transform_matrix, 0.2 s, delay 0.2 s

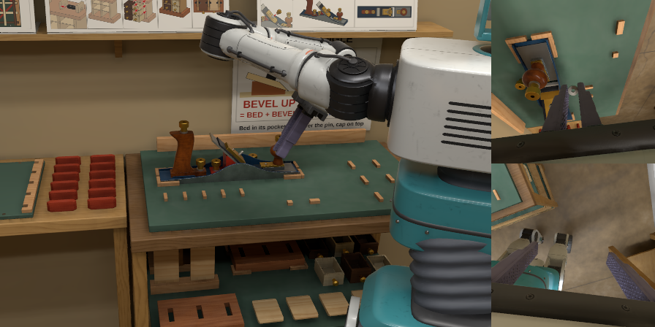R 269 -200 302, 0 0 -100, 0 -100 0, 128. L 315 409 111, -24 43 -87, -89 -46 2, 18. Base. Camera -977 162 682, 88 23 -42, 27 -96 4
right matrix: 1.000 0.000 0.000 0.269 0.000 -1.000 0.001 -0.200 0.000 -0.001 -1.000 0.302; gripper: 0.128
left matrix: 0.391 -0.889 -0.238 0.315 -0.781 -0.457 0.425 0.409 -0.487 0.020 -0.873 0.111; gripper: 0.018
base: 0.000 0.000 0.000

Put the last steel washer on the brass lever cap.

right matrix: 1.000 0.000 0.000 0.269 0.000 -1.000 0.000 -0.200 0.000 0.000 -1.000 0.302
left matrix: 0.321 -0.897 -0.305 0.337 -0.654 -0.443 0.613 0.485 -0.685 0.002 -0.729 0.107; gripper: 0.000
